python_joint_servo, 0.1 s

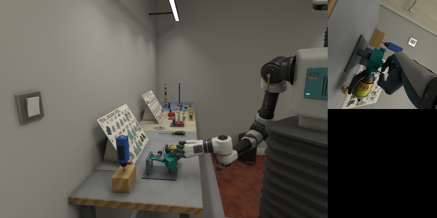R joints -19 15 103 -71 -43 14, 381 -423 906, 21 -95 -24, 98 20 7, 0, tips 17 35 107, 19 54 108, 7 44 65, -10 42 58, -21 41 52. Torso joints 390. Base. Camera 873 269 1300, -51 -83 -21, -85 53 -2
arm.servo_j([-0.334, 0.261, 1.792, -1.243, -0.745, 0.236])
arm.gripper.move(0.000)
arm.move_thumb(0.017, 0.035, 0.107)
arm.move_index(0.019, 0.054, 0.108)
arm.move_middle(0.007, 0.044, 0.065)
arm.move_ring(-0.010, 0.042, 0.058)
arm.move_little(-0.021, 0.041, 0.052)
torso.move(0.390)
base.move(0.000, 0.000, 0.000)

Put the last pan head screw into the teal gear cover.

arm.servo_j([-0.337, 0.262, 1.790, -1.247, -0.745, 0.242])
arm.move_thumb(0.018, 0.039, 0.105)
arm.move_index(0.019, 0.051, 0.106)
arm.move_ring(-0.011, 0.042, 0.057)
arm.move_little(-0.021, 0.041, 0.053)
